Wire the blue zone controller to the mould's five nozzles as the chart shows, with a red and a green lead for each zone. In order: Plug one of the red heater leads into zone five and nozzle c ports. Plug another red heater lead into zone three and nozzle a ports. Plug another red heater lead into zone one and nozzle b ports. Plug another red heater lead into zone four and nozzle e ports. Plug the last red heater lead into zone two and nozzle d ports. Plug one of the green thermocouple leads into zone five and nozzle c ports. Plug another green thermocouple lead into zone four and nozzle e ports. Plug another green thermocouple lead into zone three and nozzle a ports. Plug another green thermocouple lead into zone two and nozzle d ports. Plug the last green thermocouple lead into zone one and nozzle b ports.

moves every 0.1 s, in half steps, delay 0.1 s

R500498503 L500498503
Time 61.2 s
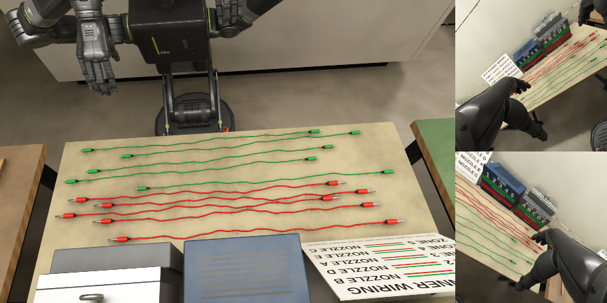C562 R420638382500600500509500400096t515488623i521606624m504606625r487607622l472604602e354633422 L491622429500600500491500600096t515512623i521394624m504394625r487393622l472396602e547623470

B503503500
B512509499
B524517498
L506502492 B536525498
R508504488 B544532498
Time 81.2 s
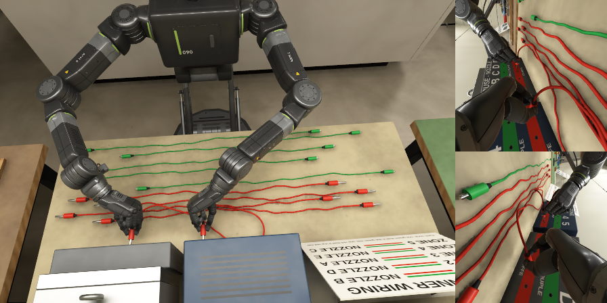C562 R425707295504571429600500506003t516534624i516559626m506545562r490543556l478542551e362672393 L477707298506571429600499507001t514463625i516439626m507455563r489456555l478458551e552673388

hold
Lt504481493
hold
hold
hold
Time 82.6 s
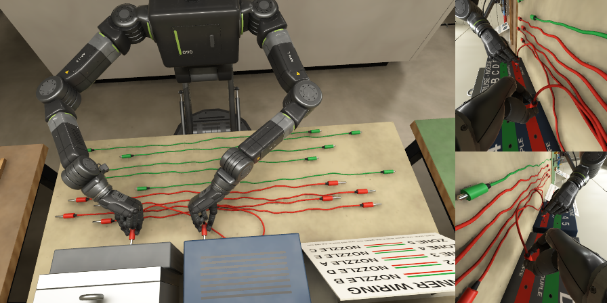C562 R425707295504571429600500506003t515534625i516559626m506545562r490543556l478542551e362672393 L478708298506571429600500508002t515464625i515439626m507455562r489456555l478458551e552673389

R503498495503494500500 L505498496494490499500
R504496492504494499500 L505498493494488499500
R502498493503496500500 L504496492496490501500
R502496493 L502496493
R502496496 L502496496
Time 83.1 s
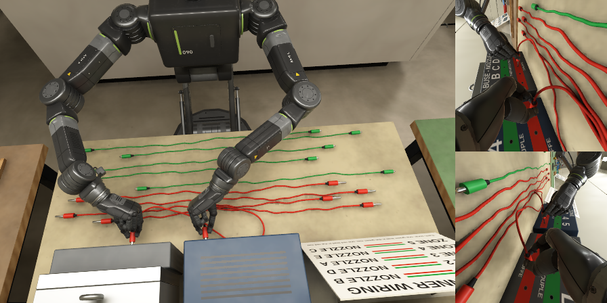C562 R426707293507573432599500511003t515534625i516559626m506545562r490543556l478542551e365672391 L478708296511568427599500516002t515464625i515439626m507455562r489456555l478458551e552674388

R503496497 L505498496t503479492i503520493m500500501
R502498499 L505498496t503476490i504523491
Lt503473489i505527489
Lt503470486i506530486
Lt504467484i507533484
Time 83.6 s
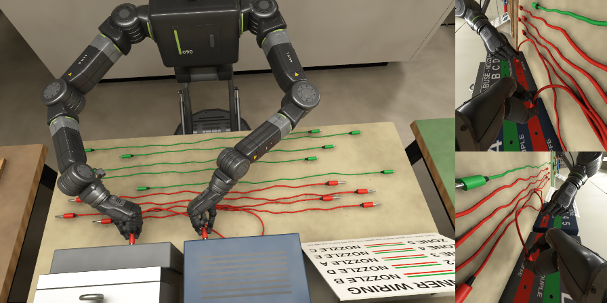C562 R425707292507572431599500510003t515534625i516559626m506545562r490543556l478542551e366672390 L478708296511568427599500515001t516463625i515439626m507455563r489456555l478458551e551674388

Lt504464482i507536482
hold
Lt504465482
hold
hold
L506498501
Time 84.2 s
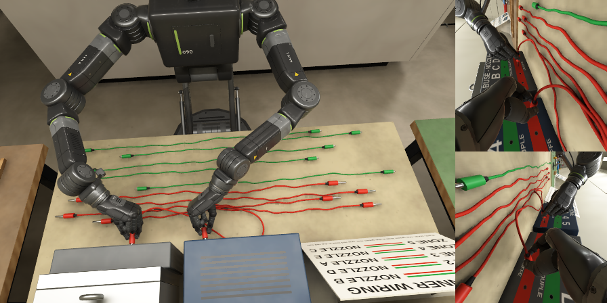C562 R426707292507572431599500510003t515534625i516559626m506545562r490543556l478542551e366672390 L478708296511568427599500515001t516463625i516439626m507455563r489456555l478458551e551674388

L505498506
L505498509
L502498512t504468484i506533483
Lt502476490i504526489m500500499
Rt501517493i503483494 Lt502483494i503519493
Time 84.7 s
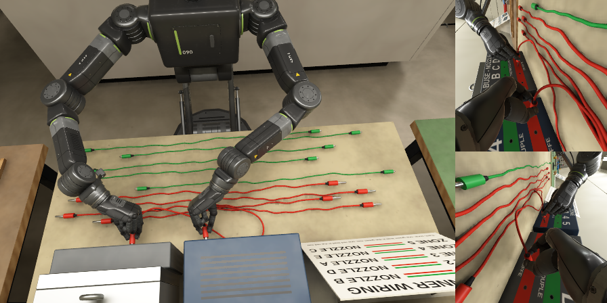C562 R426707292507572432599500510003t515534625i516559626m506545562r490543556l478542551e366672390 L479708297511568427599500516001t516463624i516439626m507455563r489456555l478458551e552675389

hold
hold
Lm500500501
hold
hold
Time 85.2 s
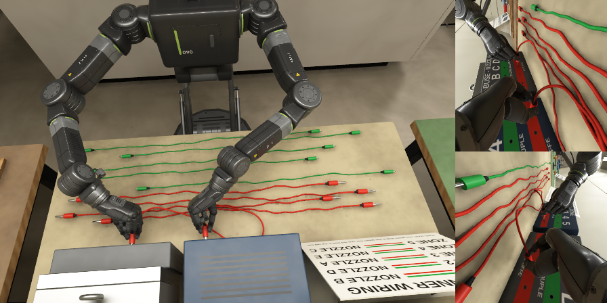C562 R425707292507572431599500510003t515534624i516559626m506545562r490543556l478542551e366672390 L479708297511568427599500516002t515464625i516439626m507455562r489456555l478458551e552675389

L503496503500508500500
L504494502502514499500e503484497
L506494498502516499500
L503494495501514502500
L502496496501508502500
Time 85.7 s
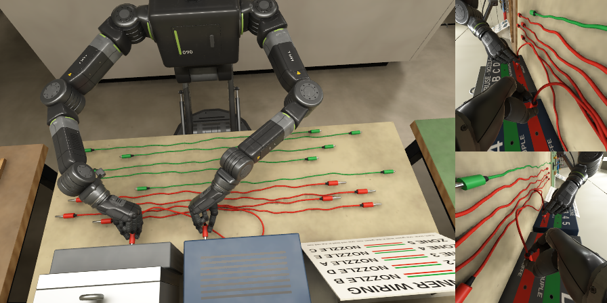C562 R426707292507572431599500510003t515534624i516559626m506545562r490543556l478542551e366672390 L479707297506568427600499508002t515464625i516439626m507455563r489456555l478458551e553672389

L502496496
hold
hold
Lt504481493
hold
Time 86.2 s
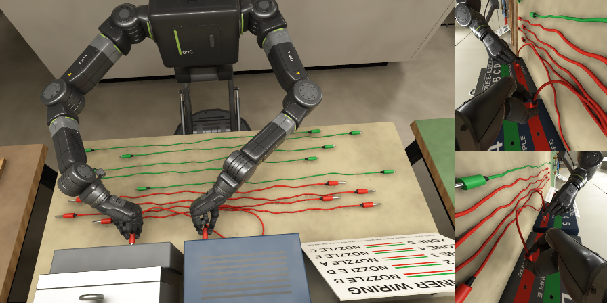C562 R426707292507572431599500510003t515534624i516559626m506545562r490543556l478542551e366672390 L479707295503569427600500505002t515464625i516439626m507455563r489456555l478458551e552672388

hold
R503496500 L502498499
R503496497 L502498496
R502498493 L503498495
R501498492 L505498493
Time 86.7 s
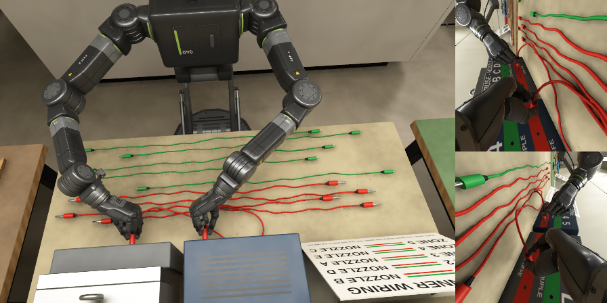C562 R426707291507572431599500510003t515535624i516559626m506545562r490543556l478542551e367672390 L479707295503569427600500505002t516464625i516439626m507455563r489456555l478458551e551672388

R501500492 L504500492
R500498490 L504500492
R500498487 L504500489
R502498483t501518494i503480493 L506498485t503478491i503522491
R502500480t502521492i504477490 L506500479t503475489i503525489
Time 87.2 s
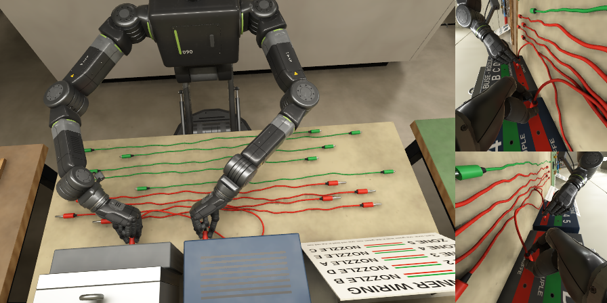C562 R425707289508573432599500511003t515535624i516560626m506545562r490543556l478542551e369672388 L479707293503569427600500504002t516464625i516439626m507455563r489456555l478458551e550673387

R502500480t502524490i505473488 L505500478t503472487i504529487
R501498479t503527488i506470486 L505500478t503470486i503533484
R500498474t502530486i506468484 L505502475t502468484i501536481
R500500474t502533484i506465481 L507502474t503466483i505537480
R501500479i507465481 L508502478i506536481
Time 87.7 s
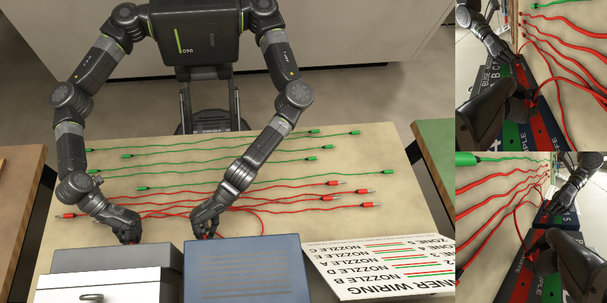C562 R426707286508573432599500511002t516535623i516559626m506545562r490543556l478542551e374672385 L479707289503569428600500504001t517462624i517439626m507455563r489456555l478458551e545673386

R500500484 L507500484
hold
hold
R501498494e496492501 L505498493
R501496502t502525489i505473487 L503498500t501473488i504528488
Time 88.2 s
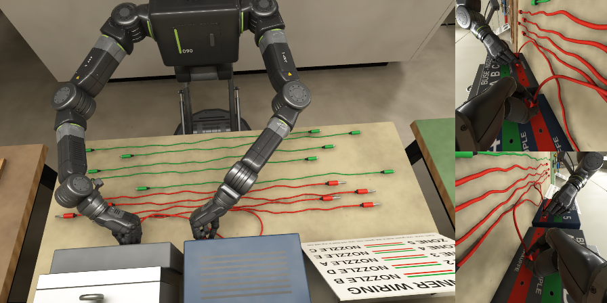C562 R426707284508573432599500511002t516535623i516559626m506545562r490543556l478542551e376672384 L479707288503569428600500504001t518463624i516439626m507455563r489456555l478458551e543673386

R503496503t500509497i501490497 L503496500t500490497i501510497
Rt501500500i500501500 Lt500501500i499500500
Rt500499500 Lt500501500i499499500
Rt500499500i500502500 Lt500501500i499498500
Rt500498500i500502500 Lt500502500i500498500
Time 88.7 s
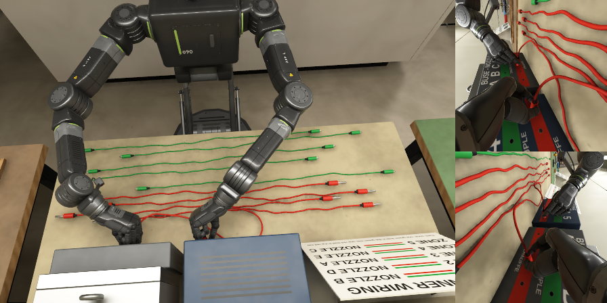C562 R426707284507573432599500511005t516533624i516561626m506545562r490543556l478542551e374671385 L479707288503569428600500504004t518465625i516437626m507455563r489456555l478458551e545672386

Rt500495500i500506500m500500502r500499501l500499501 Lt499507499i499496499m500500502r500501501l500501501
Rt500493500i500506499r500499502 Lt498508500i499494499m500499504r501503503
Rt499495500i499504499m500499507r500498506l500499504 Li500497499m500500505r500501505l501502505
Rt499499500i499501499m500497506r500499505l501499504 Lt498503500i500501500m499502508r500503505l501501504
Rm500499507l501499506 L501498504t499500500m499502506r500501506l501501506
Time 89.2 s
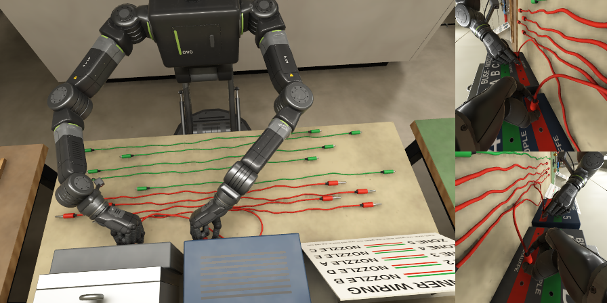C562 R426707284507572431599500510014t516527624i516567625m506545565r490541558l478541552e374671385 L479707287503569427600500505015t516472625i515431625m507454566r490459558l478459552e545672386

R501492507i500499500m500500505r500500502 L500494510m500500502r500501505
R500486516500502500500r500500502l501499504 L501488517500498500500m500500502l500501504
R499478527500508500500m500500502r500500502l500500502 L506478529500492500500m500500502r500500502l500500502e529484507
R498474535500512500500t500499500i500501500r500500502 L513472541500488500500t500501500i500499500m500500502l500500501e545476510
R498472541500518500500i500501500m500500501r500500502l500500501 L529468554500482503500m500500502r500500501
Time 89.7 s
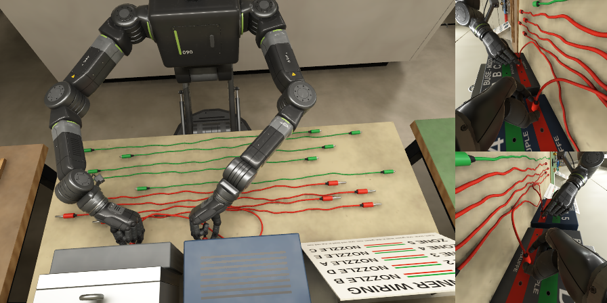C562 R426705287506573431600500508013t515527624i515567625m506543573r490541563l479539559e370670387 L480705290505569428600500507012t516473625i515434626m506457573r490460565l478461559e548671387

R496476542499524498500 L545470561503476503500
R492478538497532500500 L567474559503470503500
R491484533497536500500i500499500r500500501 L582482552503466503500
R491486530497538500500 L594490544504462505500
R490488529499538498500e483484514 L599494535504462505500
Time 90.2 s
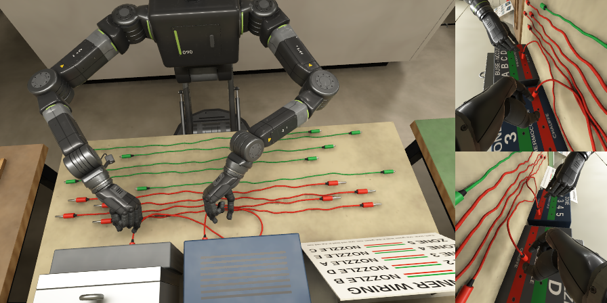C562 R423700296490571431599500485014t515526624i515568625m506543574r490541565l478539560e359664394 L493699304520569431596502529014t515474625i515432626m506457574r490460566l478461560e566668394

R488488526499538498500e489488509 L604496528504462502500
R486488524499538498500 L606498524504464502500
R484490524499538498500 L604500523503464503500
R482488522499538498500 L606500521503464503500
R482490522502538499500 L607500523504462502500
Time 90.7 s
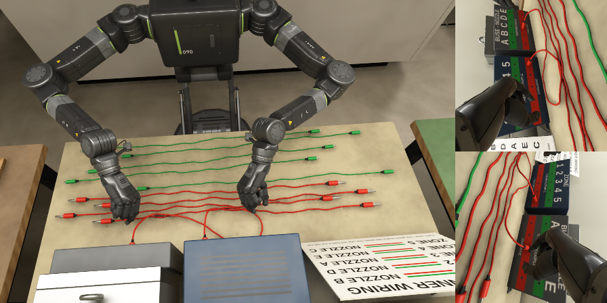C562 R419697303468571437588498453014t515527624i515567625m506543574r490541566l478539560e356663397 L520698312538572442581504558014t515474625i515432626m506457574r490460566l478461560e580669405

R482490522502538499500 L606498521504462502500e536490537
R481490521502538499500 L606498521503464503500
R481490521502538499500 L606498521503464503500
R481492521503538497500 L606500521503464503500
R478492521503538497500 L607500520503462500500
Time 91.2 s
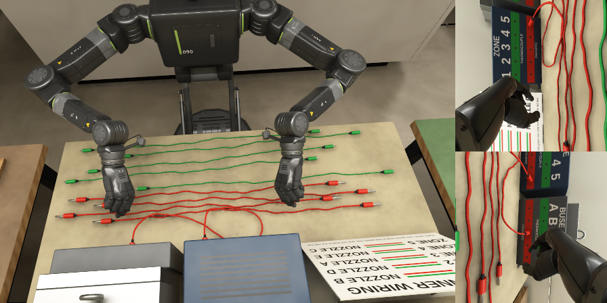C562 R413695308450572451568497427014t515527624i515567625m506543574r490541566l478539560e357664395 L548699318552575459558504581014t515474625i515432626m506457574r490460566l478461560e589668415

R477494519503538497500 L609500522503462500500
R478494521505536496500 L606500521503464503500e520490530
R478496521505536496500 L604502523503464503500e519488529
R477498519503538495500 L604504523503464503500
R478504518503538495500 L601512525503464503500
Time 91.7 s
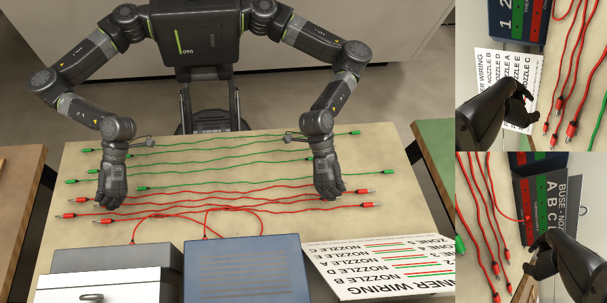C562 R407694314440575472540498409014t515527624i515567625m506543574r490541566l478539560e360663393 L576699324560577480529503596014t515474625i515432626m506457574r490460566l478461560e595666424

R479508515503536495500 L593518524501464502500
R482512512503532495500e514500489 L573520520503468500500
R486516511502528496500 L554522515503474500500
R491514508502520499500 L530518509501482502500
R495512504502512499500 L514512507500488500500
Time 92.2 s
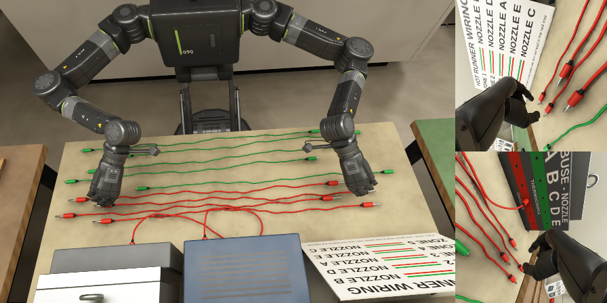C562 R403697318439579493511499401014t515527624i515567625m506543574r490541566l478539560e364664390 L598705329562579500500501600014t515474625i515432626m506457574r490460566l478461560e597667427

R497506503 L503504503500494500500
R498500501500502500500
R498498501
hold
hold
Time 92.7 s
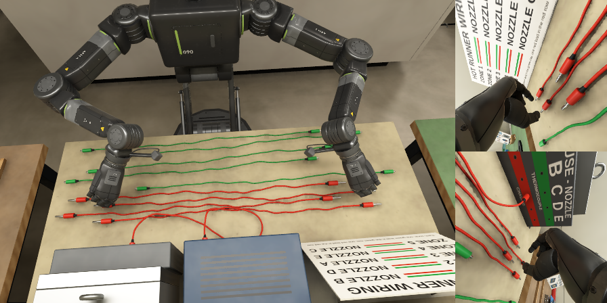C562 R402699319439579497505500400014t515527624i515567625m506543574r490541566l478539560e365665389 L600707330561579503494500600014t515474625i515432626m506457574r490460566l478461560e596668427

hold
hold
R496498501 L496496501
R494500502 L494496499
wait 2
L500496503
hold
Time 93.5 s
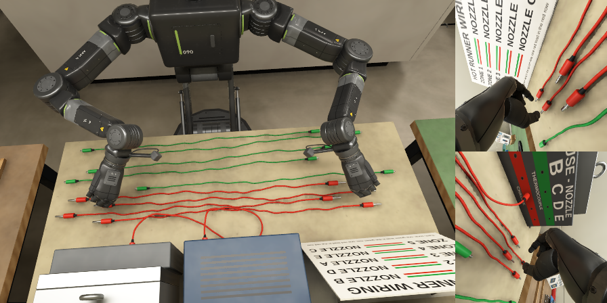C562 R402700319439579497505500400014t515527624i515567625m506543574r490541566l478539560e365665389 L600707330561579503494500600014t515474625i515432626m506457574r490460566l478461560e596668426

R498502501i500499500 L500500503500500497500
R498512501500500503500t501507499i501491498m500500499r500500499l500500499 L500506503499500496500
R496530501499498508500t500501501i500498500m500500501r500499500l501500500 L501514502499500493500
R494548499499498511500t500504499i500495499m500501500 L503522500501500489500
R494558499500498513500t501516495i502485495m500500498r500500498l500500498 L503530500501502486500
R494560499500500513500t500503499i500498499m499500500r500501500l500500499 L503534500501502486500
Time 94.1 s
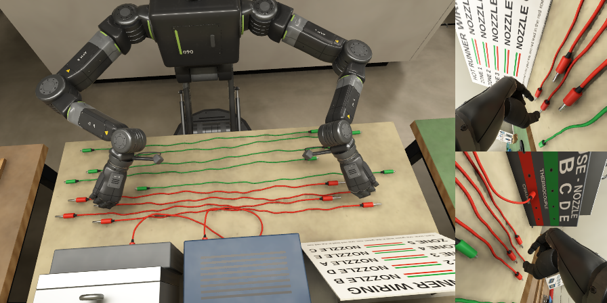C562 R401705318435576496506500400009t515529624i516563625m506543574r490540566l479539560e365668389 L600710330565576504494501600014t515474625i515432626m506457574r490460566l478461560e596669426

R494554502498500510500t501510497i501492497m500500498r500501498l500500498 L503532500
R497540503t499491503i498511503m500500502r500500502l500500501 L501526502501500494500e496504495
R498526501500500503500m500500501 L500518503
R497518503501500502500t500490503i498510503 L497510503
R496508501t500494502i499505502
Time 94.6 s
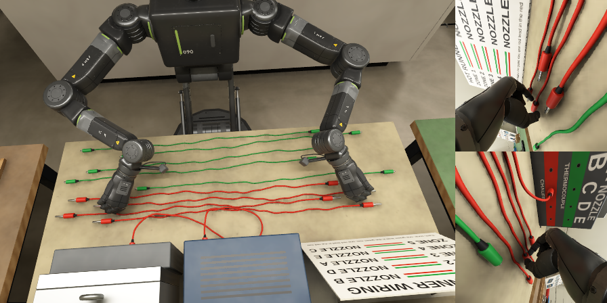C562 R400717318430571496506500400004t515533623i515562624m506544574r490540566l478539559e368673389 L602717330571571504495500600014t515474625i515432626m506457574r490460566l478461560e595672425

Rt500497501i499503501 L498500501
Ri500502501
Rt501500500
hold
Rt501504500i500497500 Lt501496500i500504500
R498502501t501507500i501494500 Lt500494500i500506500
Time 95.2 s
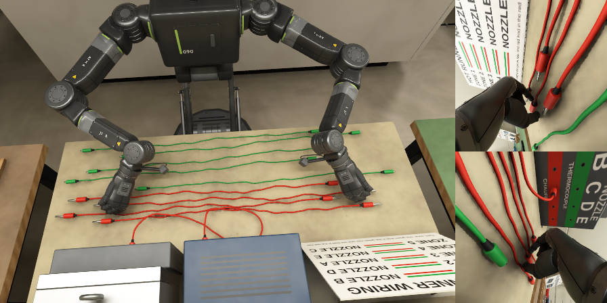C562 R400718318429571495506500400011t514529625i515564626m506544574r490540566l478539559e368674389 L601718330571571504495500600014t515474625i515432626m506457574r490460566l478461560e594672425

R497504503i501493500 L498502501
R497504503t501507499i501492499 L500502503t501494500i501507500
Rt501502499 Lt501494500i501508500
Rt502514495i503483494m500500499r500500498l501500499 Li501509499
Rt503526489i505471487m500500497r500500497l501500497 Lt500494500i501511499
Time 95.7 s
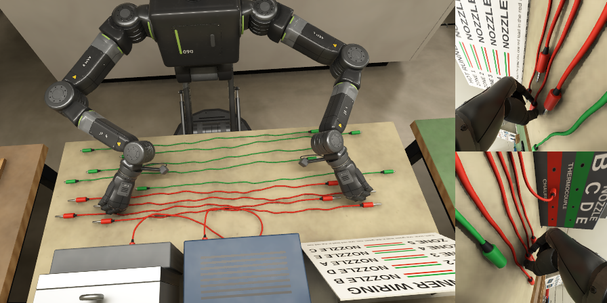C562 R400718318429571495506499400004t515534625i515562627m506543574r490540566l478539559e368674389 L601718329571571503495501600005t515467625i515437627m506457574r490460566l478461560e594672425

Rt505535483i508463480 Lt501492497i502513496m500500499
Rt504533484m500500497r500500497l501500497 Lt503479492i505525490m500500497r500500497l501500498
Rm500500497r500500497l501500498 Lt504467484i507535481
Rm500500497l501501498 Lt505465482i508538479m500500497r500500497l501500497
Rm500500497r500500497l500500498 Lt505466483i506539479m500500497r500500497
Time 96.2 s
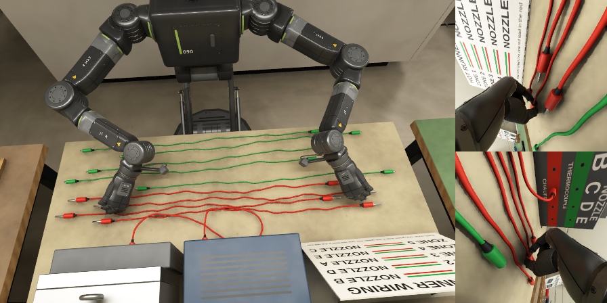C562 R400718318429570495506499400001t515536624i515560626m506544570r490540562l479539556e368674389 L602717329571570503495501600001t515464624i517440627m506457572r490460564l479461558e594672425

Lm500500497r500500497l501500498
Rm500500497r500501497l500500498 Lm500500497r500500497l500500498
Lm500500497r500500497l500500498
hold
Rm500500497r500501498l500501499 Lm500500497r500499497l500499498
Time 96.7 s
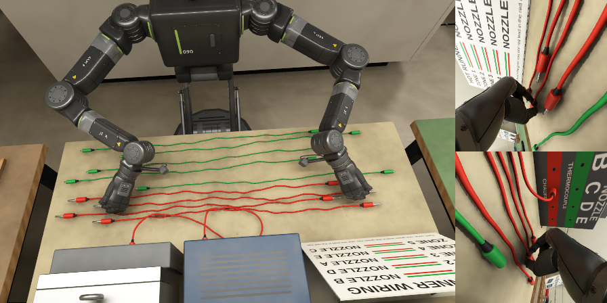C562 R400718318429570495506499400001t515536624i515560626m506544566r490541558l479540553e368674389 L601718329571570503495501600000t514463624i516440627m506456567r490460560l479460554e594672425

hold
Lt506466483m500500497l500499498
Rm500501499r499501499l500501499
Lm500499498r500499499l500499499
hold
R498500504 L500500503
R499494506502498499500e497490500 L498494504503502500500t507466483r499498499
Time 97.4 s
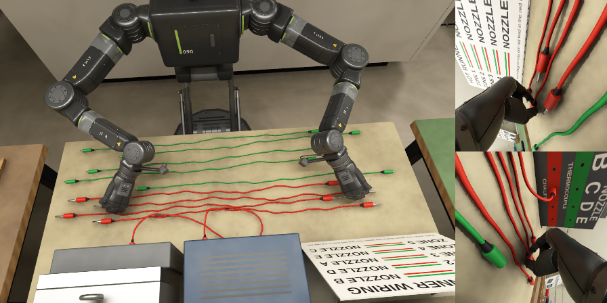C562 R400718318429570495506499400001t515536624i515560626m506545563r490542556l478541551e368674389 L601718329571571503495501600001t514463624i516440627m507455563r490459557l478459552e594672425

R504484505502494499500 L490482503501506502500
R511468504502488496500t504529486i507467483r500501499 L477466504501512502500
R521458506501480494500t503522492i505474489m500500499l500501499 L457452502500520503500t505473488i505532485l500500499
R531456506501472492500t502515495i503481493 L436448498500528503500t504481493i504524491m500499499r500499499l500499499
R538460505502464490500 L418454495501534504500t504484494i503521492
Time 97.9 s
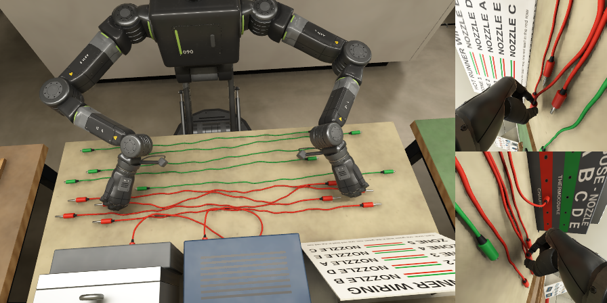C562 R403712318432572488517500401002t515536624i515560626m506545563r490543555l478542550e366671390 L595711329570572496506500600001t515464624i516440627m507455563r490457556l478458551e596670426

R545464501504458489500 L403462492502540506500t504483494
R548472499504456489500l500500501 L394474491502544506500
R554476497504454492500 L389484488501546504500e494494487
R554482497504454492500t503520493i504478491 L390490487501544504500t503478492i503523491m500501501l501501500e489494478
R555484494503454495500t504523491i505475489e496486501 L389492485501544504500t503480493i503522492m500501500
